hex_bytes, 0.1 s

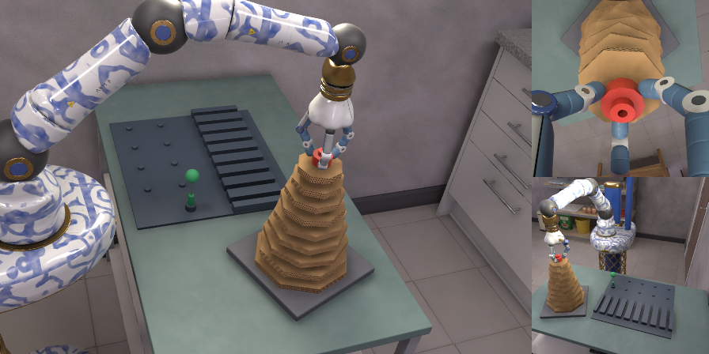R 202 768 1021, 0 100 0, 85 0 -53, 37, tips 0 -25 146, 25 14 146, -22 12 146. Base. Camera 1091, 7 63 77, 99 -11 0

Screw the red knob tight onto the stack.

8027FD7F57ED7EDA9BD8D800800800800800800800800800800800800
